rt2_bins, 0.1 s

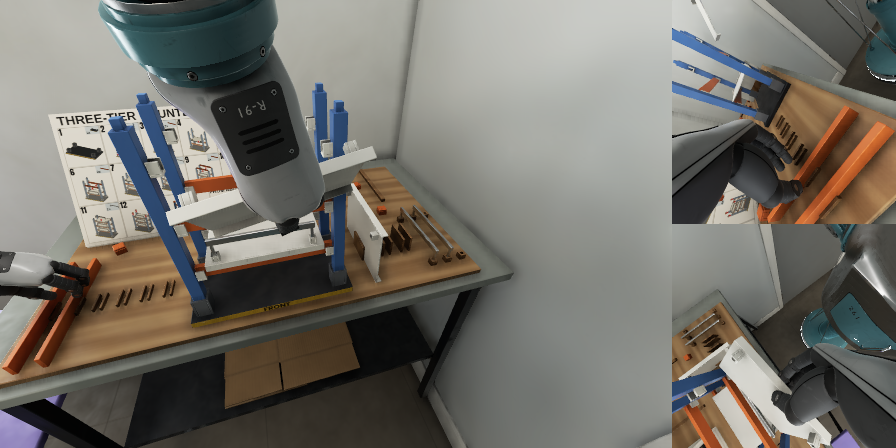R 429 -33 1155, 83 3 -56, -54 -24 -81, 0, tips 18 44 119, 23 58 122, 5 57 121. L 628 361 880, 34 0 -94, 0 100 0, 25, tips 15 -27 124, 21 -67 125, 4 -67 125. Base. Head -16 38. Camera 192 -23 1280, 76 -22 -61, -27 -96 0

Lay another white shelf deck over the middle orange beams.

0 130 132 129 137 126 127 255 128 128 128 128 128 128 128 128 128 128 128 128 128 128 128 189 128 128 128 128 128 128 128 128 128 128 128 128 128 128
